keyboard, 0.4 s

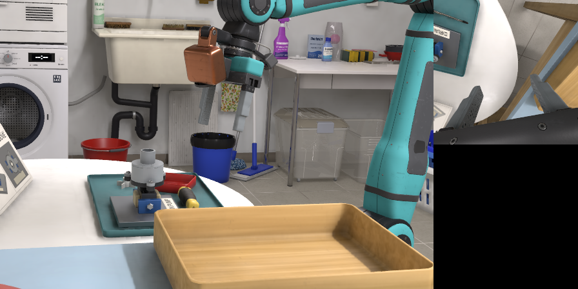R 20 254 1311, -16 97 -20, 76 -1 -65, 74. Camera 1217, 1 22 98, 100 -5 0

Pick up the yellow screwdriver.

> a20 f39 w79 k6 q14 j3 x7
